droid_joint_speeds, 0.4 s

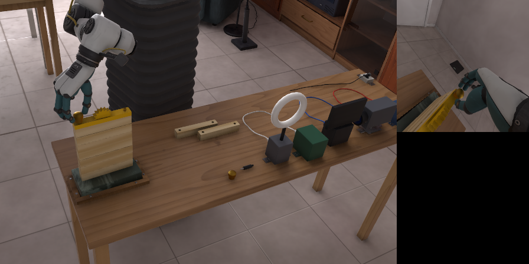R joints 25 39 83 0 -99 69, 448 -589 272, -1 0 -100, 12 -99 0, 30, tips 15 24 125, 24 69 126, 7 69 125, -10 41 63, -21 39 58. Torso joints 444. Base. Camera 1297 -975 968, -55 54 -63, 65 75 8

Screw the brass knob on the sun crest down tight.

[-0.90, 1.03, 0.41, 1.63, 1.38, -1.14, 0.69, 0.000, 0.000, 0.000, 0.000, 0.000, 0.000, 0.000, 0.000, 0.000, 0.000, 0.000, 0.006, -0.001, 0.000, 0.003, 0.000, 0.000, 0.000, 0.000]
